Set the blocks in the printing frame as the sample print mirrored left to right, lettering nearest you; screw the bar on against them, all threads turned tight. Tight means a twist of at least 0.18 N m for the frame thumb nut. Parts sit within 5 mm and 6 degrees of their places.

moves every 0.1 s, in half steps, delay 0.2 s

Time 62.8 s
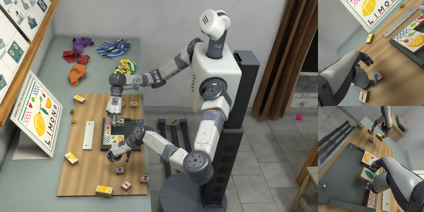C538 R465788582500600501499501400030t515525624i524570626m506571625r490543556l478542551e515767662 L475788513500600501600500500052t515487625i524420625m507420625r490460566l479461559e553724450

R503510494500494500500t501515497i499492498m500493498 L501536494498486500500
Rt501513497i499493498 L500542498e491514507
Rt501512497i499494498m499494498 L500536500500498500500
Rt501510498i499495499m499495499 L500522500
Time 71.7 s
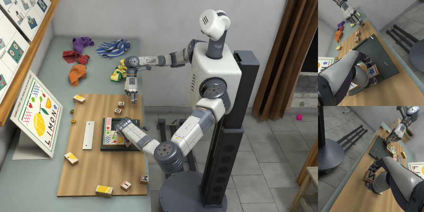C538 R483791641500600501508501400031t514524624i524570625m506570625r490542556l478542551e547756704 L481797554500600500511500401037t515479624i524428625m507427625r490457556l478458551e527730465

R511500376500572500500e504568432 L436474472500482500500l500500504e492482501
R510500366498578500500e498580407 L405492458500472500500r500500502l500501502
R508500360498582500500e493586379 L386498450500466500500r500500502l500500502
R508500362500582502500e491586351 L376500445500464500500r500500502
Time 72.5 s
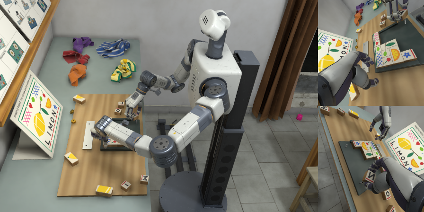C538 R487788593500600500422500437031t515524624i524569625m507570625r490543556l478542551e545781667 L449788540501600500542500409047t515484624i524422625m506422625r490459564l478460558e520725469

R506508404502558502500e499502375 L384504450498466502500r500501501
R505508438500540500500e501496420 L407516460500472502500
R503508468500520500500e493494467 L436530472500480502500
R501506490 L465538487498490502500
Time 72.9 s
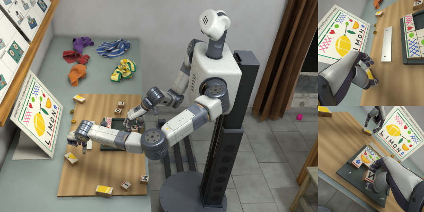C538 R489789568500600500401500483031t515524624i524569625m507570625r490543556l478542551e543785636 L424788529501600501564500423047t515484624i524422625m506422625r490459566l478461559e511725480

L484534497
L498520500
L502508500
hold
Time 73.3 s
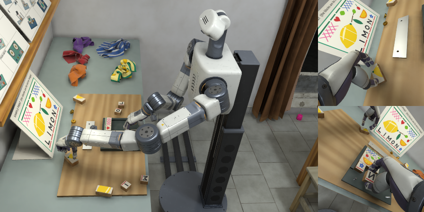C538 R489790564500600500400500492031t515524624i524569625m507570625r490543556l478542551e542784632 L414795525501600500570500429047t515484624i524422625m506422625r490460566l478461559e507728488

hold
R500506500500504500500t503513497e496500504 Lt500506500i500494500m500494500
R500512500500506500500e491498509 L500502500500498500500t500518500i500482500m500482500
R498522502500506500500e486498517 Lt500519500i500482500m500481500
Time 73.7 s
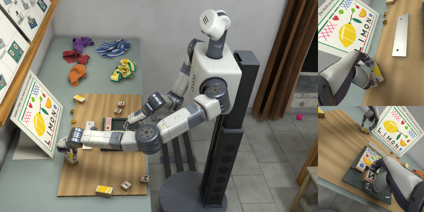C538 R489790564500600500400500492031t515524624i524569625m507570625r490543556l478542551e542784632 L415796525500600500570500429047t515484624i524422625m506422625r490460566l478461559e507729488

R498528502e492500519 L502502500i499487500
R500532500t501514497
R500530500
R500524498
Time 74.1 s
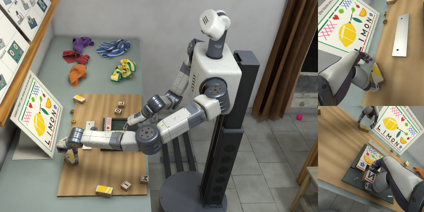C538 R489794564500600500400500496031t516524624i524569625m507570625r490543556l478542551e540784635 L415796525500600500571500430084t515503624i524404626m506403626r490460566l478461559e507729488

R501516494
R501508494
R500504496
hold
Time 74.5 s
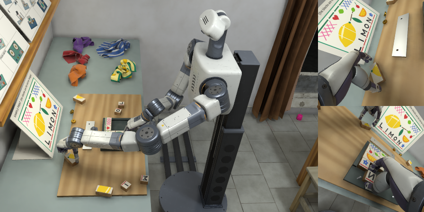C538 R489799564500600500400500496031t516524624i524569625m507570625r490543556l478542551e542784636 L415796525500600500571500430087t515504624i523402626m506402625r490460566l478461559e507729488

hold
hold
R502502500500498500500t500507498i499496499m500498499 L500512500t500489500i500511500m500511500
R504502500500496502500t500501500i500499500m500499500 L500524500
R506496503499494512500t500498500i500502500m500502500 L500532500t500498500i500499500m500500499
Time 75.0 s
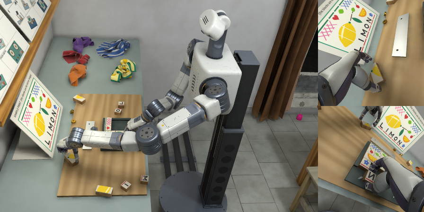C538 R489799563500600500400500496031t516524624i524569625m507570625r490543556l478542551e542784636 L415796525500600500571500430087t515504624i523402626m506402625r490460566l478461559e507729488

R508490503500494524500t500496500i500504500m500504500 L500532498t500489500i500503500m500505499r500500499l501500499
R512482503498496542500t500493500i500508500m500508500r500499502l500499501 L500522500t500484500i500507500m500507500r500500497l501500498
R512478501495498552500t500493500r500498504l501497503 L500508500t500483500m500510500l501500497
R498484500497500538500t500496500i500504500m500503500r500499503l500499504e501500530 Lt500484499i500507500r500500497
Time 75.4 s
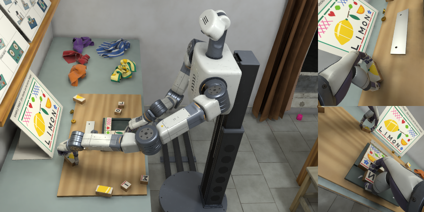C538 R490798564492600500401492492035t516522624i524572625m507572625r490543556l478542551e543785639 L415802525500600500571500430073t515496625i523408626m506408625r490460566l478461559e507732490

R476492496498500518500r500499506l500499503 Lt501482499i500507500m500508499r500500497l500500498
R458498494l501499506 Lt501481499i499508500m500509499l500499498
R456502494r500499505 Lt502481498i499509500m500510499r500499498
R460500495r500500502 Lt501479498r500499498l500499498
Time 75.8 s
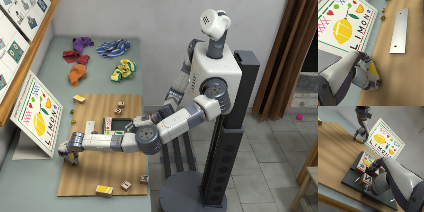C538 R488795563466594498406466492047t515516624i524578625m507578625r490541560l478540554e543785644 L415803525500600500571500430066t515493625i524411626m506411625r490460562l479461556e507733491

R470500495r500500502 Lt501478498i499510500m500511499r500499498
Lt501477498i499511500r500499498l500499498
R494500499 Lm499512499r500499498
Lt501479498i500510500m499511499r500499498l500499498
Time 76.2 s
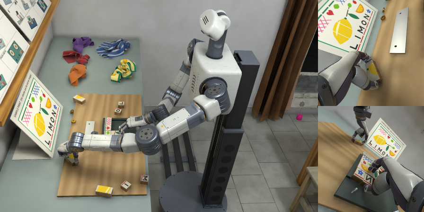C538 R480795562466594498406466492048t515515624i524578625m507578625r490541565l479539559e540784643 L415803525500600500571500430066t515492625i523411626m506411625r490459560l478459554e507733491

Lt501480498i500509500m500510499r500499498
R500498500t499499500i500502500m500502500 L500498500t501481499
R502488500 L500482500t501482499m500509499
R504476502498500498500t499498500 L500460500i499508500
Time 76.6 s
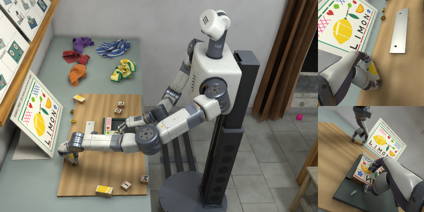C538 R480795562466594498406466492048t515515624i524578625m507578625r490540566l479539559e539784643 L415803525500600500571500430066t515492625i524411626m506411625r490458557l478458551e507733491

R501466512499494492500t500499500e483492511 L504434504e505462468
R491464529501482486500 L511426511500496502500r499499499e508454459
R476476564506462476500 L529444531500486500500
R466492593509444471500 L552472551500478500500
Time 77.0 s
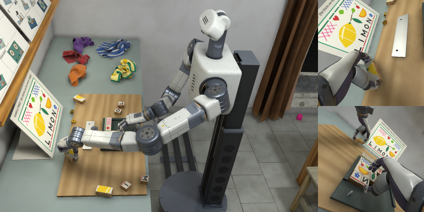C538 R480790564469595496406469489051t515513624i524580625m507580625r490540566l479539559e538783643 L416793525500600500571500430066t515493625i523411626m506411625r490457557l478458551e507729487

R462498609511436471500e479460625 L572492569500470500500e528484456
R464498609512436473500e498468596 L583498580500466498500e529514468
R466498607512432479500e496462590 L591500586502462498500e523534486
R464500615511426485500e485440607 L597500589502458500500
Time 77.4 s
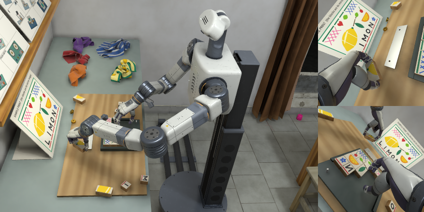C538 R474788583490599495413489452051t515513624i524580625m507580625r490540566l479539559e531777664 L427788536500600499582500443066t515493625i523411626m506411625r489457556l478458551e512722477

R461500625507424493500e484424611 L598500595500456500500
R461500627502424496500e492426596 L600498599500456500500
R466510611498434500500 L602500599500456500500
R475528584498448500500 L602500597500456500500
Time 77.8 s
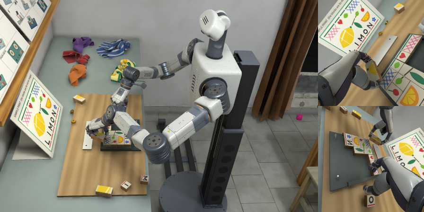C538 R466788607500600501448501414051t515513624i524580625m507580625r490540566l479539559e529766684 L447788555500600500595500469066t515493625i523411626m506411625r489457556l478458551e515729476

R487540551500466500500 L593504588500460500500
R494540524500482500500 L582508577500464498500
R499530506 L559512557500474498500e482532567
L535510533500486498500e486510541
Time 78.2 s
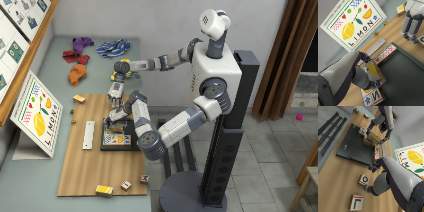C538 R462793623500600500479500402051t515513624i524580625m507580625r490540566l479539559e529757694 L467788574499600500600501499066t515493625i523411626m506411625r489457556l478458551e511739489

L515506513500494500500e490496517
R500500498
hold
hold
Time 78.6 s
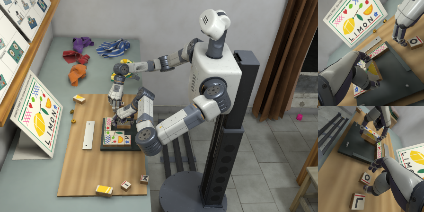C538 R462796623500600500480500402051t515513624i524580625m507580625r490540566l479539559e530758693 L474790580499600500600501509066t515493625i523411626m506411625r489457556l478458551e508742499

hold
L498502500498500498500
L496504500
L496512502
L500522502
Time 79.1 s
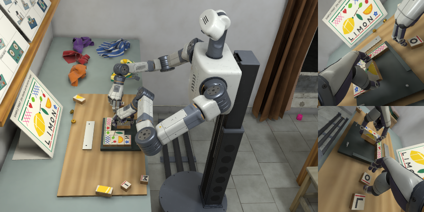C538 R462796623500600500480500402051t515513624i524580625m507580625r490540566l479539559e530758693 L474790580500600500600500509066t515493625i523411626m506411625r489457556l478458551e507742499

L500528500
L500530498
L500528498
L502526498
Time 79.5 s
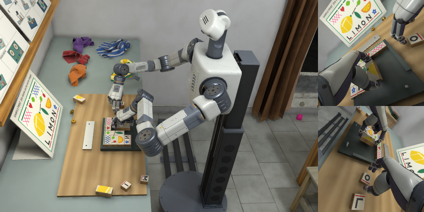C538 R462796623500600500480500402051t515513624i524580625m507580625r490540566l479539559e530758693 L473795580500600499600500509066t515493625i523411626m506411625r489457556l478458551e508744500

L500514496
L501506494
L500502496
L500504498
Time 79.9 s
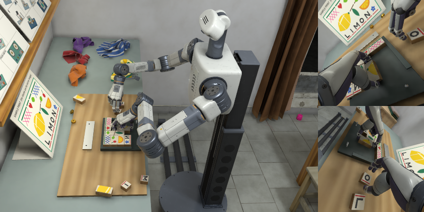C538 R462796623500600500480500402051t515513624i524580625m507580625r490540566l479539559e530758693 L474799580500600499600500509066t516493625i523411626m506411625r489457556l478458551e510746499

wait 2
R500512500t500511500i500489500m500489500 Lt500491500i500504500m500505500
R500524500t501510499i499495499m499496499r500500499 L502502500t500501500i500501500m500501500
R500532500500500498500t500504500i500496500m500497500r500499500 L504498504499500508500t500502500i500498500m500498500
R500530500t500503500i500496500m500496500 L507492507501500516500t500504500i500496500m500496500
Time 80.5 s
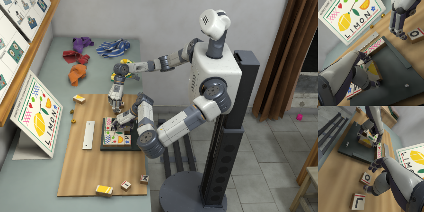C538 R462797623500600500480500402048t515515624i524578626m507578625r490540566l479539559e530758693 L474799580500600500600500508067t516493625i523411626m506411625r489457556l478458551e510746499

R500520500i500496501m500496501r500500501 L512480505499500530500t500508500i500492500m500493500r500501502l500501501e498500504
R500508500t500503500i500496500m500496500 L510474503497500536500r500502505l501502505
Rt501507499i500496499m500497499r500501500 L494480499498500528500i500498500r500501504l500501503
Rt502521494i499490497m499491496r500500497l500501498 L476492498r501503504l501501505
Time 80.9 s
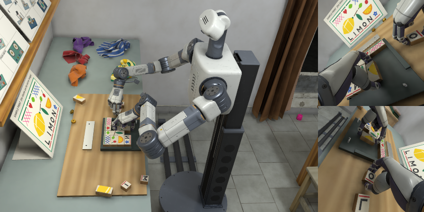C538 R462803623501600500480500402034t515522624i524571626m507571625r490540566l479539559e531760692 L474797580489599499599511509076t516498625i524407626m507407625r489457556l478458551e510747499

Rt503532488i498485495m499486494l500500497 L462500493r501502504l501501504
Rt503529490i498486496m499487495r500500497 L458500494500500500500t499499500
Rt502527491i498485496m500487496r500500497l501500498 L464500495r500500502l500501502
Rt502525492r500500497l501501498 L472500496r500500502e494488499
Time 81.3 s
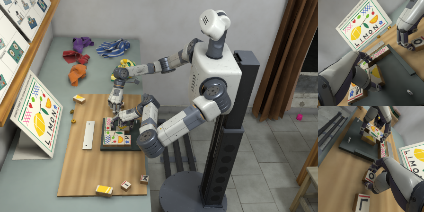C538 R462803623501600500480500402030t515525624i524570625m506570624r490540564l479539558e531760692 L470795580477597498597523508084t516503625i524404626m507404625r490460562l479460557e509746500

Rt502523493i499487497m500488497r500500497l501501498 L486500497l500500501
Rt501519495i499489498m500491498r500500497l500500498
Rt501516496i499491498m500492498l500500498 Lr499499501
Rt501512497i499493498m500494498r500501497l500500498 Lt500499500
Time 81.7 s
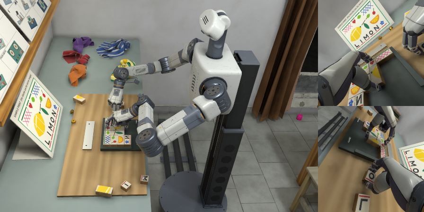C538 R462803623501600500480500402030t515525624i523570625m506570625r490540561l479540555e531760692 L465794579477597498597523508084t515503624i524404626m507404625r491461565l478461559e508744499

R500496500t500508499i500495499m500496499l500501498 L500498500t501500500i500504500m500506500
R500480500t500508499 L504488500500500502500t500501500i500510500m500512500
R500458498500500502500t501511498i499494499m499495498r499501499 L510476499t500501500i500510500m500512500
R505438492502506502500t501512497i499494499l500501499 L508468495500498496500t499500500i500510500m500511500
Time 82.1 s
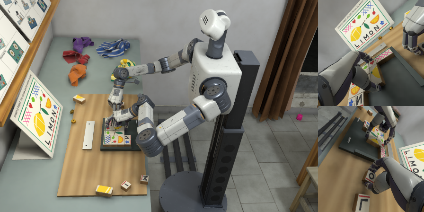C538 R462803623501600500480500402031t515524624i524570625m507570625r490541558l479540552e531760692 L465794579477597498597523508083t515503624i524405626m507405625r490460566l479461560e508744499

R512430481502514500500r500501499 L501466484501494490500t500499500i500503500m500505500
R526446450500536500500t501511498r500501499 L496476459501484484500i500504500m500503500
R543472417500560500500t501512497m500494498r500502499 L494492431502472478500t500495501i500501500m500502500e511490461
R558492393500576500500t501514497i499493498m500493498e519560445 L493500397506460476500t501482501i500507499m500508498r500500498l500500498e523488446
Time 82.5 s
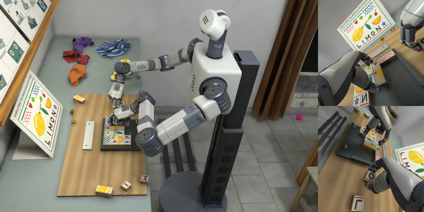C538 R463791621500600501476500403031t515524624i524570625m506570625r490542557l478541551e529757694 L466788578479598498597521510071t515504624i524417626m507419625r490460566l478461560e508742498

R560498385500582500500e516578407 L491500375508452479500t500490500i500502500m500501500r501500500l501500500e532488433
R562500383500586500500e515586373 L490500363505448484500t500493499e540490429
R560500383500588500500t501515496 L492500359505446490500t500501499i500499500m500497501r500500501l500500501e546490432
R558504389500584500500t501516496i499492498 L494500359502446496500t501486499i499508499m500507499r500500499l500500499e548488434
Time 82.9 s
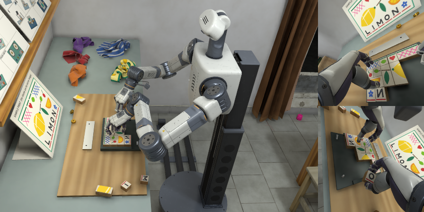C538 R473788602500600501433501426031t515524624i523569625m506570625r490543556l478542551e532768683 L465787558495600498593505536053t515491625i524422625m506424624r490460565l479461559e512740487

R555508396500576502500 L494500359500444498500t500496500i500499500m500499500r499500500l500500501e548486438
R541508427502554502500 L492500359500446500500t500490499i500503499m500502499r500500499l500500499e545486448
R522508458502532500500 L492500359498446500500t499503500i501495500m500495501r500500501l500500501e544486452
R508508483 L492500361498446500500e542484457
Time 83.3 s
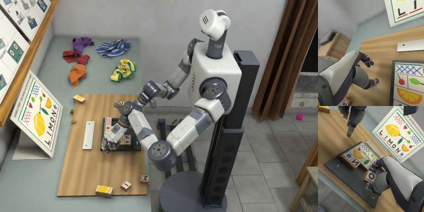C538 R486788578500600500403500477031t515524624i523569625m506570625r490543556l478542551e537782651 L464787529500600500572500570043t516483624i523425625m507425625r490460565l479461559e522737473

R502504496500504500500 L494500365500446500500e535484465
L495498375500450500500e531486473
L496502389498456500500e522490480
L495518419498470500500
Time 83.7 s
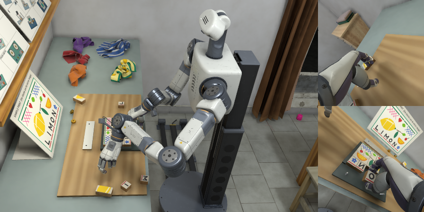C538 R489790573500600500400500492031t515524624i523569625m506570625r490543556l478542551e538783643 L462787499500600500540500592050t515486624i524420625m507420626r490460566l479461560e531734464

L497536448500480500500
L498542474500490500500
L499536492
L500522500
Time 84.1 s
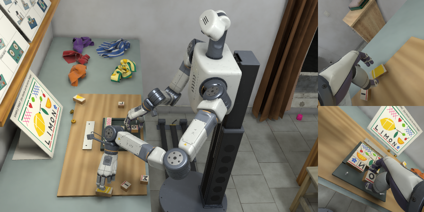C538 R489790573499600500400499492031t515524624i523569625m506570625r490543556l478542551e538784643 L461791481500600500516500599051t515486624i524420625m507420626r490460566l479461560e535734461

hold
hold
hold
R498502500500504498500
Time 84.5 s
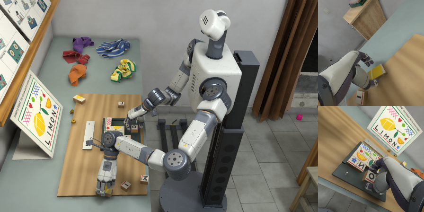C538 R489790573499600500400499491031t515524624i523569625m506570625r490543556l478542551e538783643 L461796480500600500515500599051t515486624i524420625m507420626r490460566l479461560e535735462

R498504498500506498500
R498512498
R500522498500502500500
R500530500500502500500
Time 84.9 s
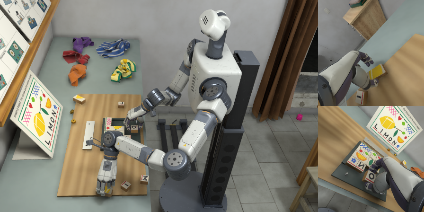C538 R488790573500600500400500494031t515524624i523569625m506570625r490543556l478542551e538784642 L461796480500600500515500599051t515486624i524420625m507420626r490460566l479461560e535735462

R500530500
R500528500
R500526498
R500516496
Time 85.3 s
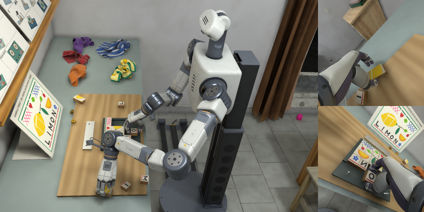C538 R488796573500600500400500495031t515524624i523569625m506570625r490543556l478542551e541784643 L461796480500600500515500599051t515486624i524420625m507420626r490460566l479461560e535735462

R501506494
R500502496
R500502498
hold
